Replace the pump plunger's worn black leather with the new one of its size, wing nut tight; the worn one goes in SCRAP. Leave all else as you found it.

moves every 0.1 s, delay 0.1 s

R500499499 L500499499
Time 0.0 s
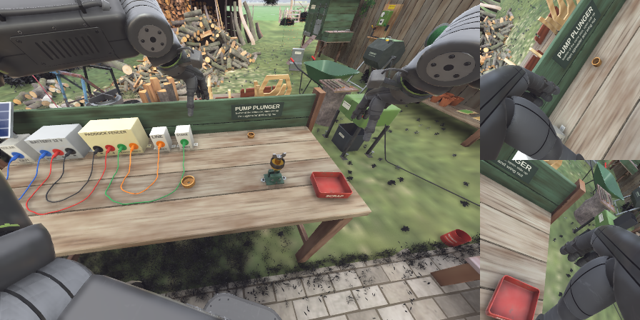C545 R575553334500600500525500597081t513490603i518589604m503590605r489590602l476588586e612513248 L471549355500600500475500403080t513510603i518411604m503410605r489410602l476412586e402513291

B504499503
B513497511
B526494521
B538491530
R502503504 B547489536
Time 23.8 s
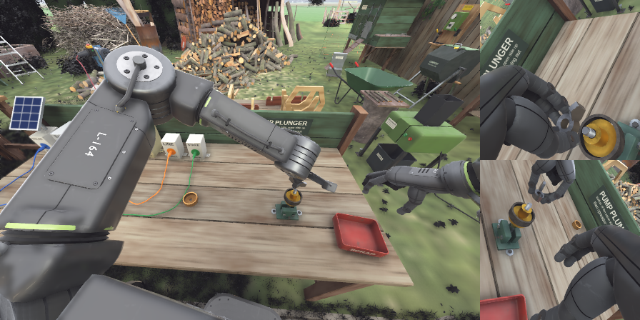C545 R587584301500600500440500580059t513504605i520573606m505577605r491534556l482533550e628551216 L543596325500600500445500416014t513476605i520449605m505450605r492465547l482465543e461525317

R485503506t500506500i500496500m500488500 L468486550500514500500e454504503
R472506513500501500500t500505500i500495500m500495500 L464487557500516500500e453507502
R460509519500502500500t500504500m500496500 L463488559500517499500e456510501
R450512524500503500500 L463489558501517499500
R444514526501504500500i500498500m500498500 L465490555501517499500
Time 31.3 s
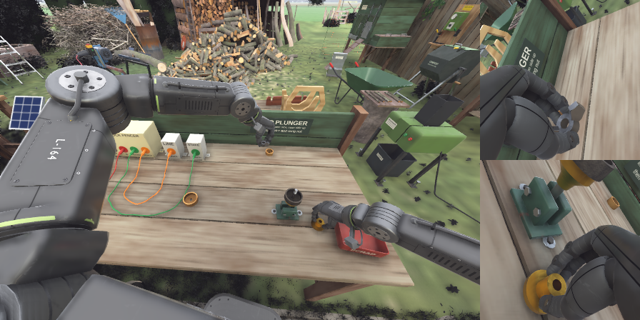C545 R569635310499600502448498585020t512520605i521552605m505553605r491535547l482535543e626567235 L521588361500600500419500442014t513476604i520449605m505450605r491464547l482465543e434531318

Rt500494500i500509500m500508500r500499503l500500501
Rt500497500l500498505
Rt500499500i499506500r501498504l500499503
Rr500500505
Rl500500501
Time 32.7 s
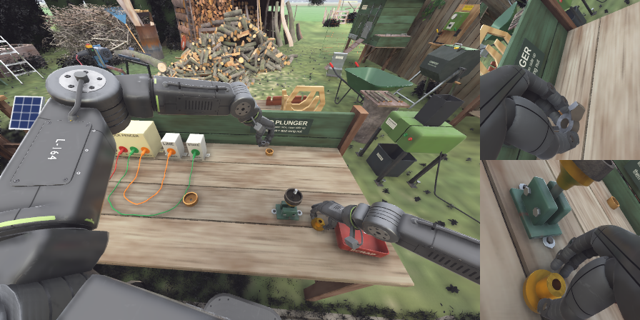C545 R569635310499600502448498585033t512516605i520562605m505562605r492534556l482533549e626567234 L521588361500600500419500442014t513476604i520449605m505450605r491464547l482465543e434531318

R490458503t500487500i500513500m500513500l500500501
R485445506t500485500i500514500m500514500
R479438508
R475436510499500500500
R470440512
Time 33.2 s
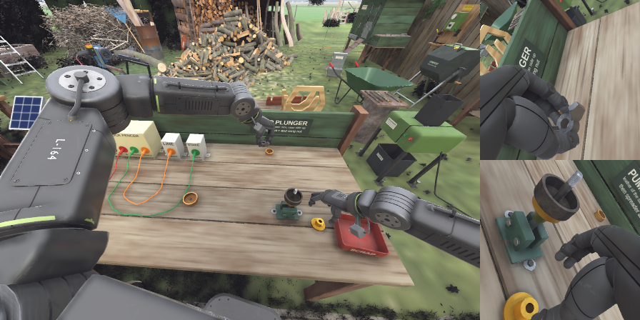C545 R566618312499600502448498585064t512501605i520578606m505578606r492534556l482533550e626562236 L521588361500600500419500442014t513476604i520449605m505450605r491464547l482465543e434531318

R462453516e488485541
R455469520499500499500
R455489520
R460507518499500499500
R473522512
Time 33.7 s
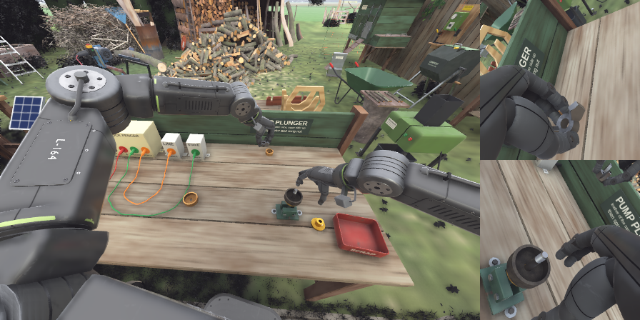C545 R551601319500600500448500585067t512499605i520579605m505579606r492534556l482533550e622557251 L521588361500600500419500442014t513476604i520449605m505450605r491464547l482465543e434531318

R484530505t500502500i500498500m500498500
R494529501i500499500m500499500
R498523499t501507501i500497501m500496500r500500498l501500499
R499514499t500503500i500498500m500498500r500500499l501499500
Rt500503500
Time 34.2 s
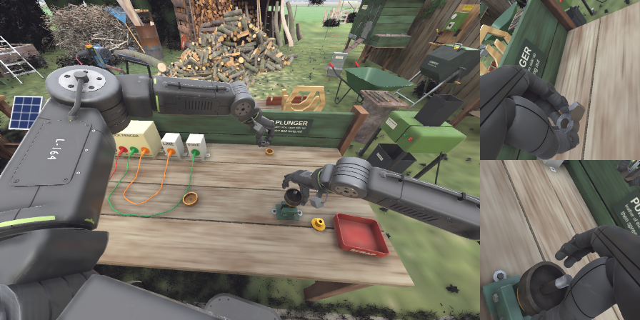C545 R544611322500600500448500585063t512502605i520577606m505577606r492534555l482533550e617563258 L521588361500600500419500442014t513476604i520449605m505450605r491464547l482465543e434531318

Rt500499499i500501499r500500501
R500500499t500501500i500501500m500499500
Rt500506500i500498500m500496499r500500499l500500499
Rt500511500i500494500m500493499r500500497l500500498
Rt500512499i500494500m500494499l501500498
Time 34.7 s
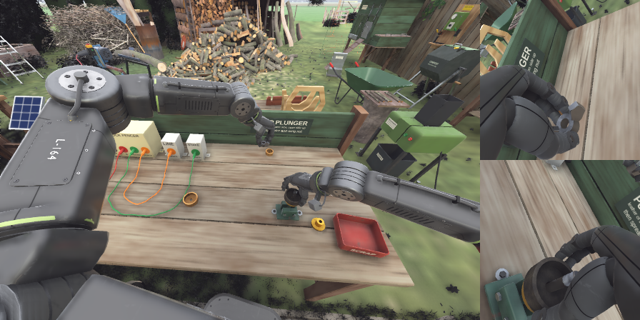C545 R544613322500600500448500585056t513505605i520575605m505573605r492534555l482532549e617564258 L521588361500600500419500442014t513476604i520449605m505450605r491464547l482465543e434531318

Rt500512499i500494500m500494500r500500498l501500498
Rt501513499i500495500m500493500r500500498l501500498
R499498500i500494500m500493499r500500498l500500498
R499495500r500500498l500500498
R499490499t500513499i499496500r500500498l500500498
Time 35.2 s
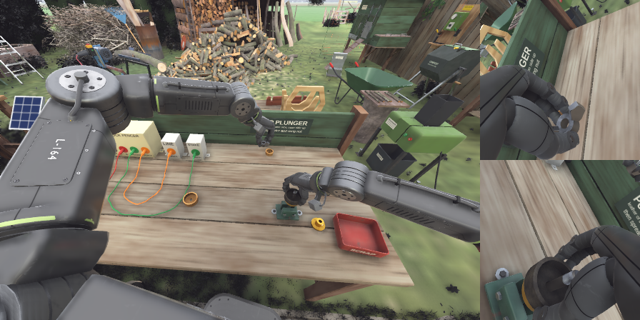C545 R544613322500600500448500585049t513508605i520570606m505570605r492533551l483533546e617564258 L521588361500600500419500442014t513476604i520449605m505450605r491464547l482465543e434531318

R499482499r500500498
R499475499r500501498l500501499
R499471499
R499470500e500483503
R499474500
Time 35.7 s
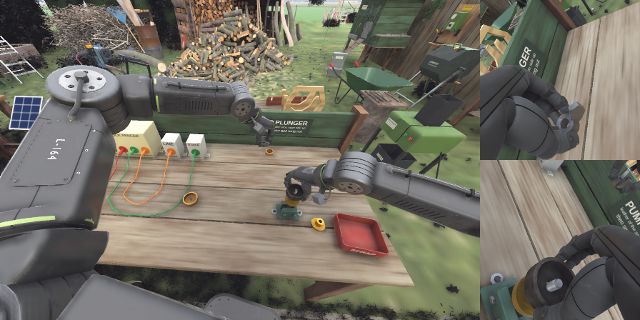C545 R544605322500600500448500585049t513508604i519570606m505569605r492534548l482533544e618561258 L521588361500600500419500442014t513476604i520449605m505450605r491464547l482465543e434531318

R499480500r500501499l500501499
R499487499
hold
hold
hold
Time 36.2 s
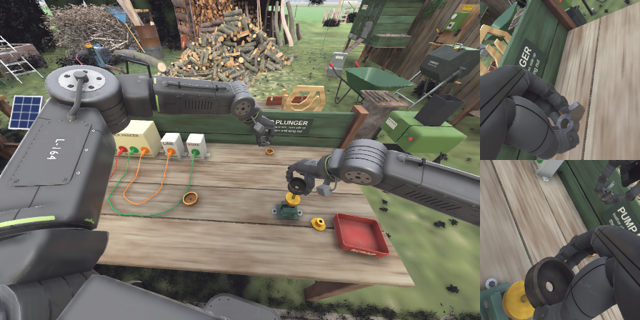C545 R544598322500600500448500585049t513508604i519570606m505570605r492535548l482534543e618556259 L521588361500600500419500442014t513476604i520449605m505450605r491464547l482465543e434531318

Rr499501499l500501499
hold
R503500498
R510500495500499500500
R522501490500497500500
R537502483500495500500
R549508478500494500500
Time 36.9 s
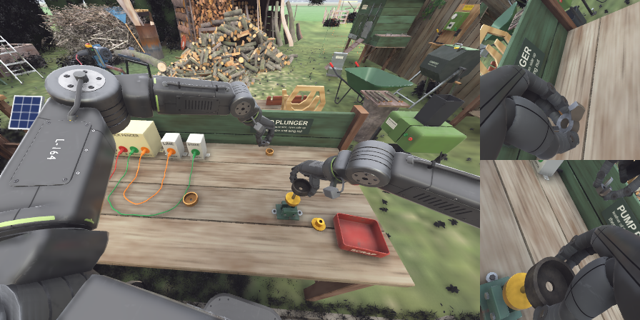C545 R548599320500600500447500585049t513508604i519570606m505570605r491536547l482536542e620556256 L521588361500600500419500442014t513476604i520449605m505450605r491464547l482465543e434531318

R556515475500493500500
R558523474500493500500
R558529474500493500500
R558532474500493500500
R557534474500492499500
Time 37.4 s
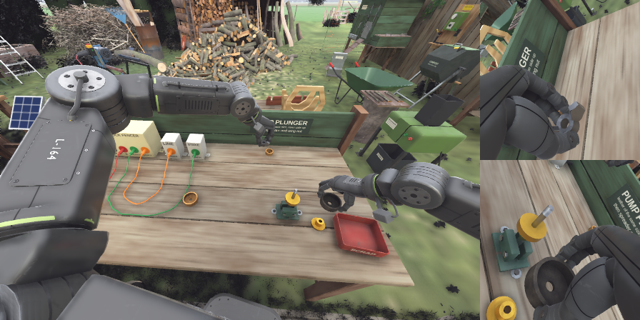C545 R571606311499600500439499579049t513508604i519570606m505570605r491536547l482536542e627557234 L521588361500600500419500442014t513476604i520449605m505450605r491464547l482465543e434531318

R556533474500492499500
R554532475500493499500
R547528479500494499500
R536521484500495499500
R523514489
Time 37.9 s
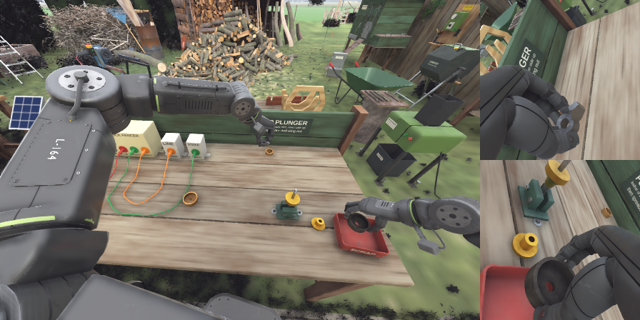C545 R592619302500600500431499573049t513508604i519570606m505570605r491536547l482536542e629558218 L521588361500600500419500442014t513476604i520449605m505450605r491464547l482465543e434531318

R512506494
hold
hold
hold
hold
R500508500
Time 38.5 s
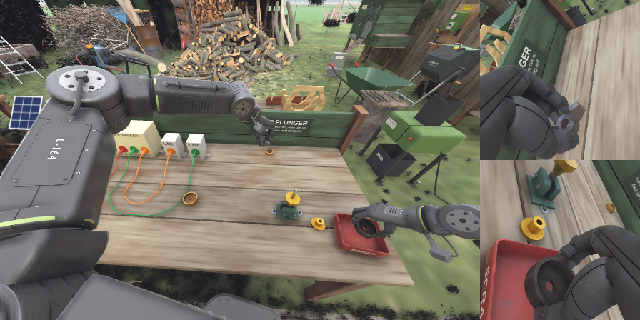C545 R597622300500600500430500571049t513508604i519570606m505570605r491536547l482536542e629558215 L521588361500600500419500442014t513476604i520449605m505450605r491464547l482465543e434531318

R501517500
R501528500
R501533499
R500532499500500500500e500506511
R500526498t500509500i500497500m500495500
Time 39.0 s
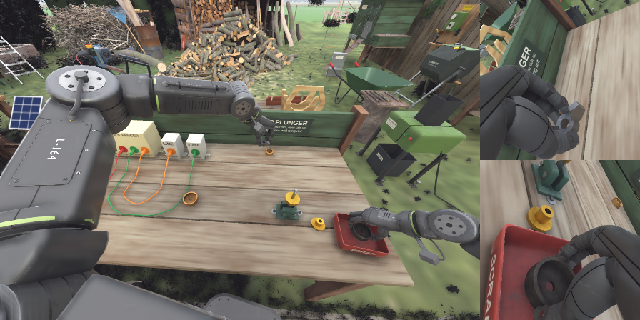C545 R598631300500600500430500571049t513508604i519570606m505570605r491536547l482536542e628560217 L521588361500600500419500442014t513476604i520449605m505450605r491464547l482465543e434531318

R499515499t500503500i500499500m500498500
R499507499t500499500i500501500m500501500
Rt500499500i500501500
Rt500499500i500502500m500502500
Rt500498500i500503500m500502500
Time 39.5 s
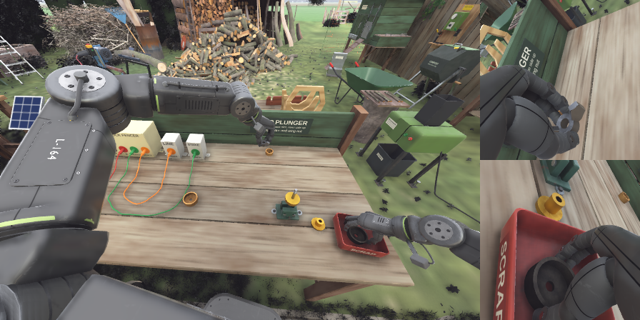C545 R598636300500600500430500571053t513506605i520572606m505571605r491536547l482536542e628561219 L521588361500600500419500442014t513476604i520449605m505450605r491464547l482465543e434531318

Rt500496500i500504500m500504500
Rt500497500i500502500m500503500
Rr500500501l500499501
Rr500498505l501498504
Rr500499504l501498505
Rr500499506l501499504
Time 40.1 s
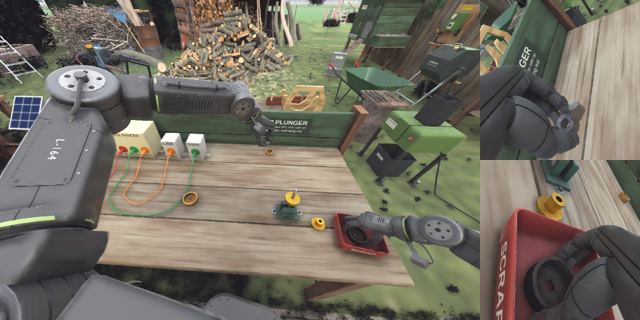C545 R598636300500600500430500571060t513503605i520575606m505575605r491535548l482534544e628561219 L521588361500600500419500442014t513476604i520449605m505450605r491464547l482465543e434531318

Rl500500503
Rr500499503l500500502
Rr500500502
R499496499l500500501
R499490499
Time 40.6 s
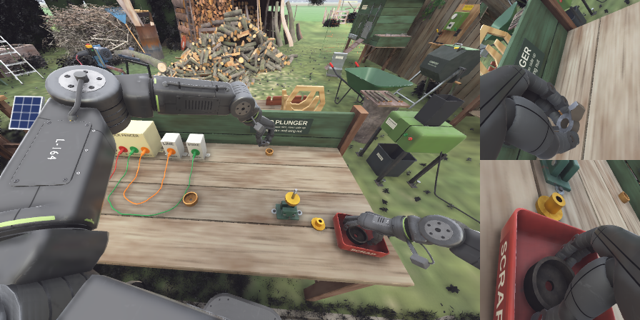C545 R598636300500600500430500571060t513503605i520575606m505575605r491534555l482533549e628561219 L521588361500600500419500442014t513476604i520449605m505450605r491464547l482465543e434531318

R497478500t500497500i500504500m500504500
R495464501
R490452502
R483444503
R477439505500501500500
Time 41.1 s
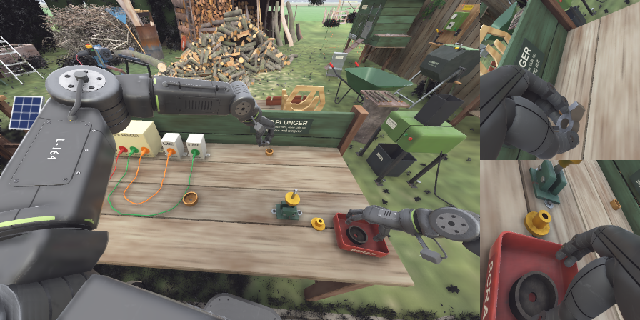C545 R596625300500600500430500571066t512500605i520579606m505579605r491534555l482533550e629558217 L521588361500600500419500442014t513476604i520449605m505450605r491464547l482465543e434531318

R471437506
R468437507
R466439507500501500500
R462447508
R456461509500501500500
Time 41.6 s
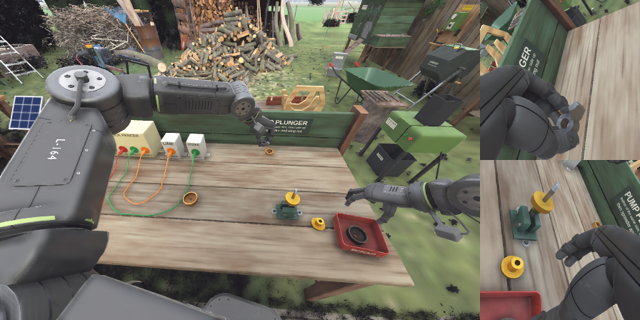C545 R585600303500600500431500572066t512500605i520579606m505579605r491534555l482533550e629555218 L521588361500600500419500442014t513476604i520449605m505450605r491464547l482465543e434531318

R448479511500502500500e498495539
R440496513 Li499507498
R435507515500502501500
R432513515500502501500
R431516515
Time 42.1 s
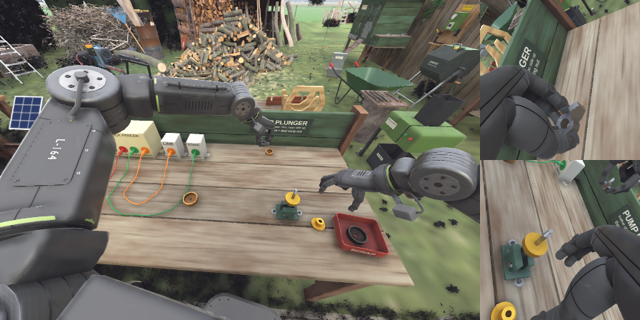C545 R563595309501600499433501574066t512500605i520579606m505579605r491534555l482533550e628554233 L521588361500600500419500442014t513476604i520449606m505450605r491464547l482465543e434531318

R430516515501502501500
R431517515501502500500
R431517515501502500500e465510563
R431517515501502500500
R431516515501502501500
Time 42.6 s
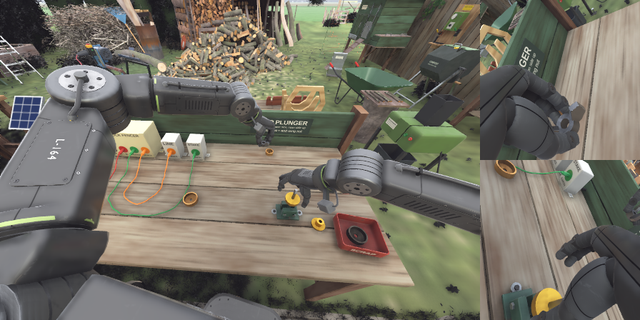C545 R536601315501600499435501576066t512500605i520579606m505579605r491534555l482533550e618558258 L521588361500600500419500442014t513476604i520449606m505450605r491464547l482465543e434531318

R431517515501503501500
R431517515
R431518515501502500500
R431517515501502500500e438514540
R432517515500502500500e438512534
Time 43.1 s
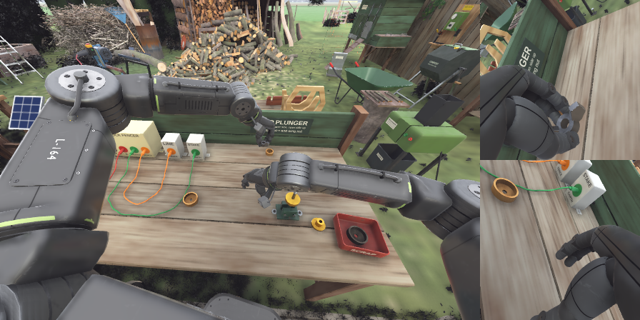C545 R508608321500600500437501578066t512500605i520579606m505579605r491534555l482533550e598563280 L521588361500600500419500442014t513476604i520449606m505450605r491464547l482465543e434531318

R432517515501502500500e435512529
R432517515501502500500e434513523
R432517515501502501500e432513518
R433517516501503501500e431512513
R433517516e429511508
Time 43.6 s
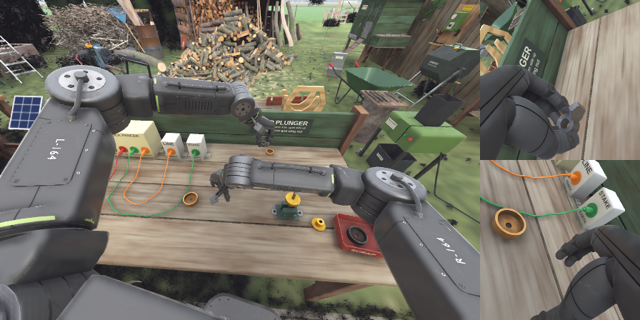C545 R481615328500600499439501579066t512500605i520579606m505579605r491534555l482533550e572568292 L521589361500600500419500442014t513476604i520449606m505450605r491464547l482465543e435531318

R435517515501502500500e428510503
R437516514501502500500e431509497
R445514512e438508493
R458511509501502501500e452505492
R473507506
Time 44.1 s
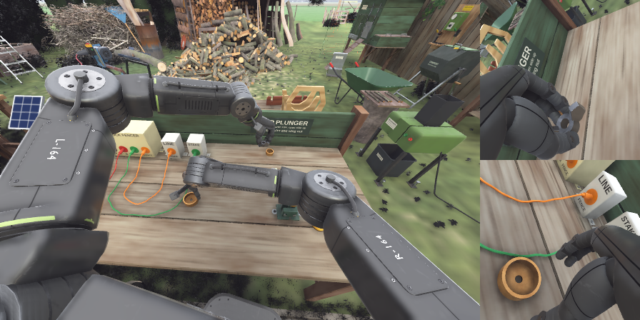C545 R456622334501600499442501581066t512500605i520579606m505579605r491534555l482533550e544571293 L521588361500600500419500442014t513476604i520449606m505450605r491464547l482465543e435531317

hold
Lt502490498m500503499
R500500500500500500500
R501500499
hold
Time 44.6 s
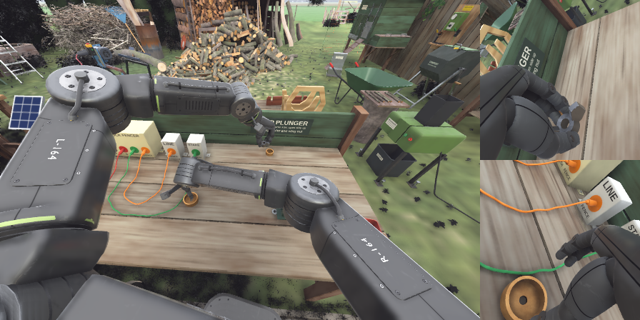C545 R451623335500600500442500582066t512500605i520579606m505579605r491534555l482533550e536572291 L521589361500600500419500442014t513476605i520449606m505450605r491464547l482465543e435531318

R501501499
R501509498e498510497
R501519498e498520493
R501530497e496528490
R501534497
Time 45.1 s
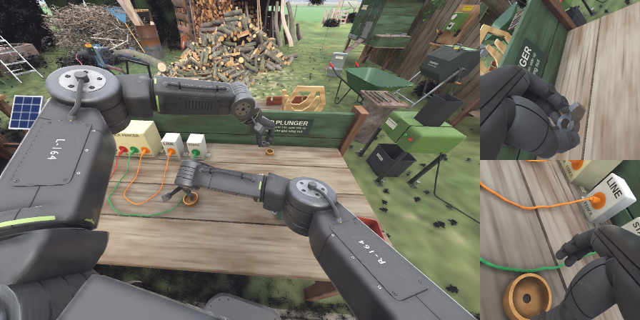C545 R451627335500600500442500582066t512500605i520579606m505579605r491534555l482533550e535574291 L521588361500600500419500442014t513476605i520449606m505450605r491464547l482465543e435531318

R501527498e497514493
Re497498500
R501506499t500503500i500498500m500497500e498490503
R501506498i500499500m500498500
R501508498t500500499i500501500m500499500
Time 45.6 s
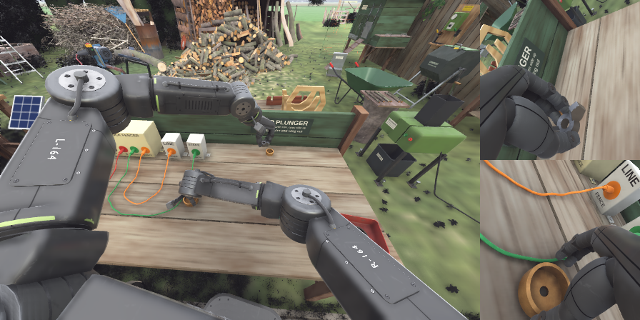C545 R451635335500600500442500582064t513501605i520578606m505578605r491534555l482533550e534579289 L521588361500600500419500442014t513476605i520449606m505450605r491464547l482465543e435531318

R501507498t500501500i500501500m500499500
Rt500505500i500498500m500497500r500500499
Rt500501500i500498500m500499500r501500500
Rt500504500i500497500m500496500
Rt500505500i500496500m500495500r500500501
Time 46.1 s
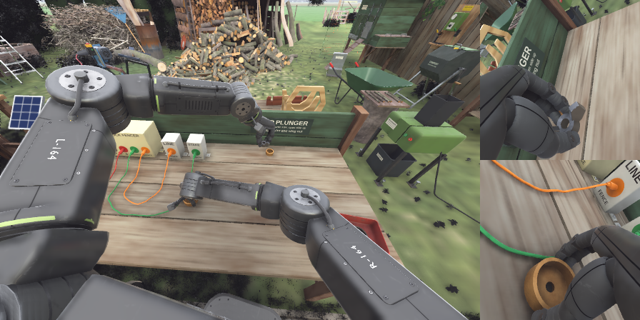C545 R451637335500600500442500582057t513505604i520576606m505574605r492534555l482533550e534579289 L521588361500600500419500442014t513476605i520449606m505450605r491464547l482465543e435531318

hold
Rt499500500i500496500m500498500
Rt500499500i500496500m501500500
hold
Ri500501500
Rt500506500i500499500m500498500r500500499
Rt500511500i500497500m500495500r500500497l501500499
Rt501513499i500494499m499493499l501500498
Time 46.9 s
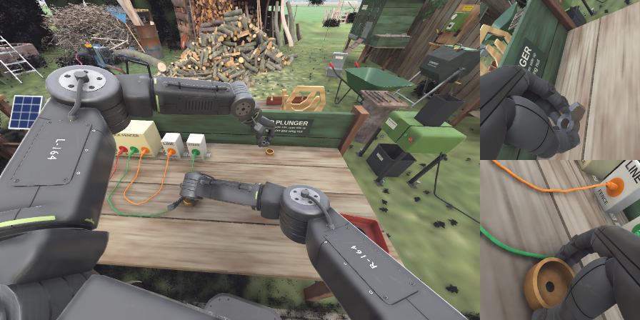C545 R451637335500600500442500582054t513506604i520572606m506572605r492534556l482533550e534579289 L521588361500600500419500442014t513476605i520449606m505450605r491464547l482465543e435531318

Ri500494500
Rt501512499i500493500m500492499r500500498l500500498
Rt500512499r500500498l500500498
Rr500500498
Rr500500498l500500498
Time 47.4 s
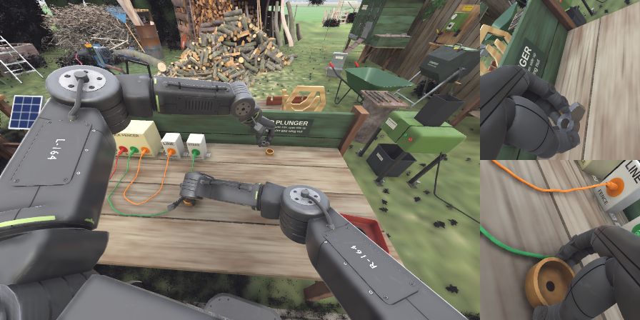C545 R451637335500600500442500582049t513509604i520570606m506571605r492534552l482533547e534579289 L521588361500600500419500442014t513476605i520449606m505450605r491464547l482465543e435531318

hold
Rr500500498l500501498
hold
hold
R502499499t501512499i499495499r500501499l500501499
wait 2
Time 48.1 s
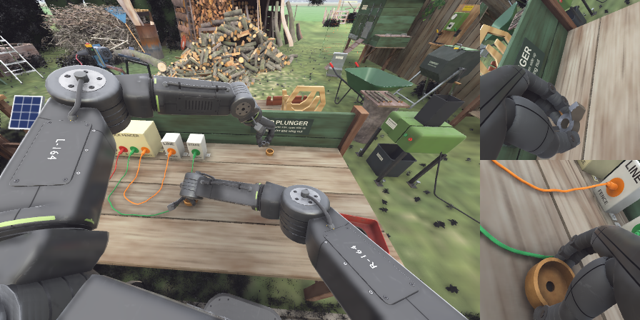C545 R451637335500600500442500582049t513509604i520570605m506570605r492534548l482535543e534579289 L521588361500600500419500442014t513476605i520449606m505450605r491464547l482465543e435531318

hold
R501494498r500501499e501503499 Lt500490497
R503488498e504504500
R510479497e514503502
R520472496
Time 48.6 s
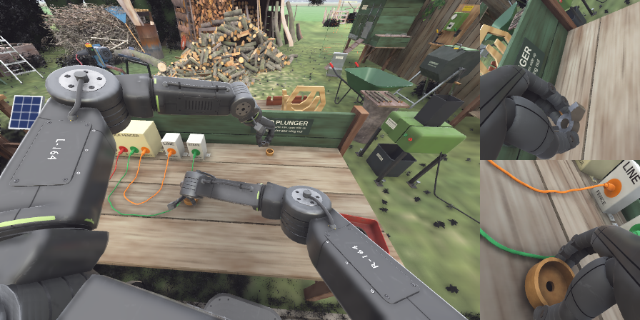C545 R452635335500600500442500582049t513509604i520570605m506570605r492535547l482535543e535579289 L521588361500600500419500442014t512476604i520449606m505449605r491464547l482465543e435531318

R536469494500501500500
R550469492
R561471490500501500500
R566472489500501500500e568483504
R567472489e569481499
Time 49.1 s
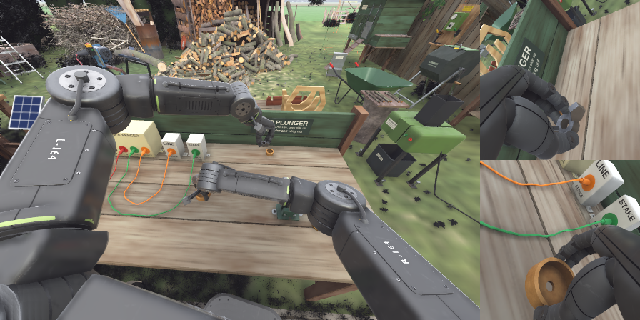C545 R470623332500600501443499582049t513509604i520570605m506570605r492535547l482535543e557577292 L521588361500600500419500442014t512476604i520449606m505449605r491464547l482465543e435531318

R568473488499502500500e566478495
R568473488
R568473488499502500500
R568473488
R568473488
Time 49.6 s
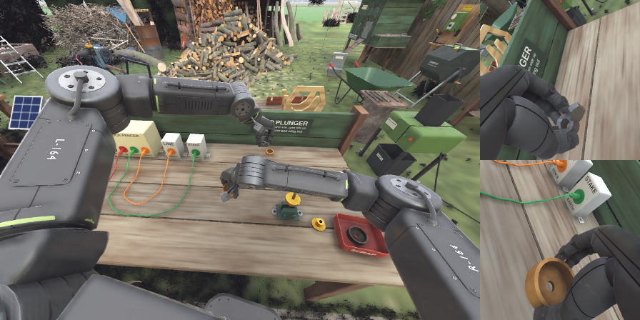C545 R495613329499600501445499584049t513509604i520570605m506570605r492535547l482535543e578571289 L521588361500600500419500442014t512476604i520449606m505449605r491464547l482465543e435531318

R568474488499501499500
R568474489499502499500e556479466 Lt502490498
R568474489
R567475489
R566480489499501500500
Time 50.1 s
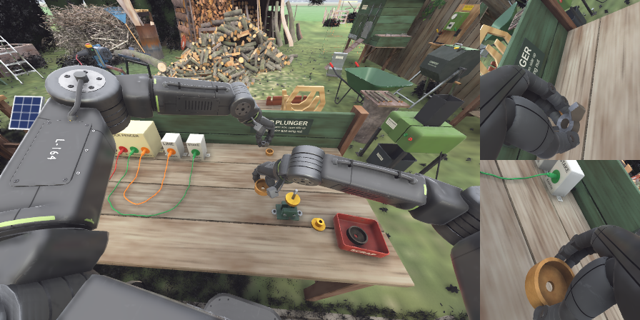C545 R522603325500600500447499585049t513509604i520570605m506570605r492535547l482535543e602564277 L521588361500600500419500442014t513476605i520449606m505449605r491464547l482465543e434531318

R563485489
R552491491500502500500
R538495493
R521498496
hold
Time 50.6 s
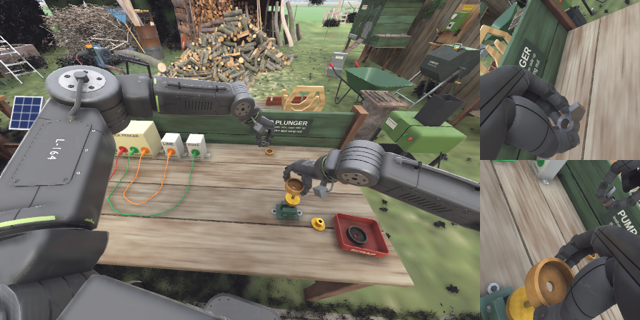C545 R543598322499600501448499586049t513509604i520570605m506570605r492535547l482535543e617560260 L521588361500600500419500442014t513476605i520449606m505449605r491464547l482465543e434531318

R503500499
hold
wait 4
R498499499
hold
R498500499
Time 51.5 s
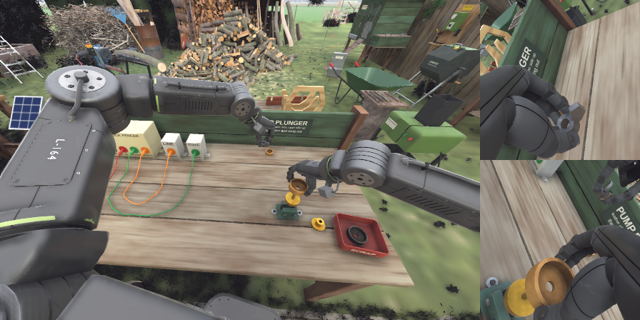C545 R545598321500600500448500586049t513509604i520570605m506570605r492535547l482535543e618560258 L521588361500600500419500442014t513476605i520449606m505450605r491464547l482465543e434531318

hold
R499500499
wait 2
R499501499500500498500
R499503499501500497500
R499506499501500496500
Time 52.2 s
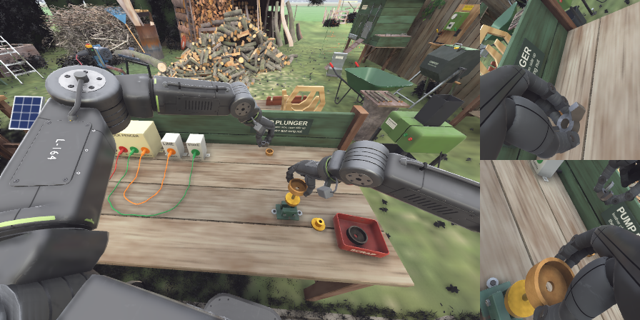C545 R544599321501600500448500586049t513509604i520570605m506570605r492535547l482535543e618560258 L521588361500600500419500442014t513476605i520449606m505449605r491464547l482465543e434531318

R499510499501500497500
R499517499
R499523499
R499527499500500499500
R499528499
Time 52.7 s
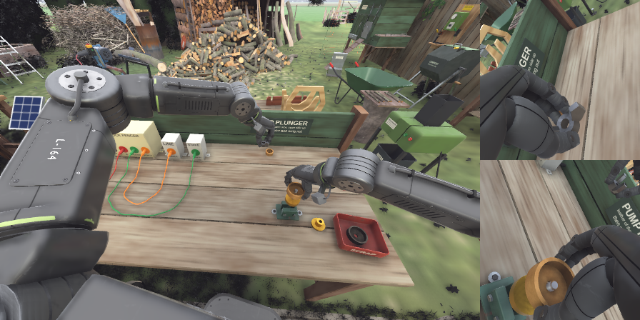C545 R544605321504600501448501586049t513509604i520570605m506570605r492535547l482535543e617562259 L521588361500600500419500442014t513476605i520449606m505450605r491464547l482465543e434531318

R499523499
R499516499
R500509499
hold
hold
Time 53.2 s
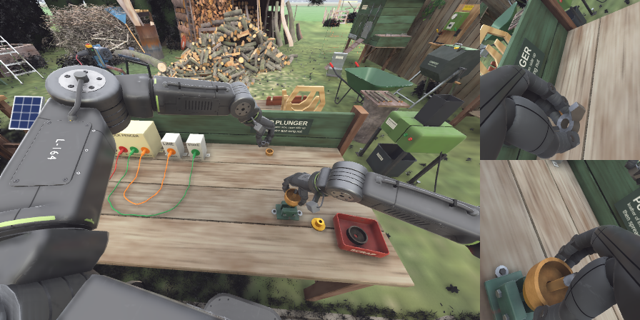C545 R544612321504600501448501586049t513509604i520570605m506570605r492535547l482535543e617567258 L521588361500600500419500442014t513476605i520449606m505449605r491464547l482465543e434531318

hold
Rt500509499i500496500m500495499
Rt500503500i500499500m500498500
Rt500499500i500501500m500501500
Rt500499500i500501500
Rt500499500i500502500m500502500
Rt500498500i500503500m500502500
Rt500495500i500505500m500506500r500500501l500499501
Rm500504500r500499504l500500502
Rt500497500r500499503l500499503
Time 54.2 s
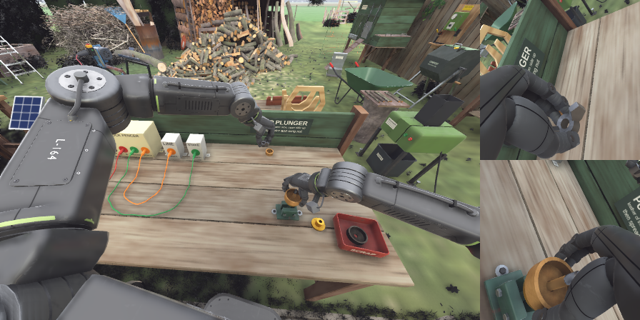C545 R544613321504600501448501586057t513505604i520574605m506574605r492535548l482535543e617567258 L521588361500600500419500442014t513476605i520449606m505449605r491464547l482465543e434531318

Rr500499505
R499498499l501498503
R499494499r500500504l501499503
R500488499r500500502l501499503
R502478498
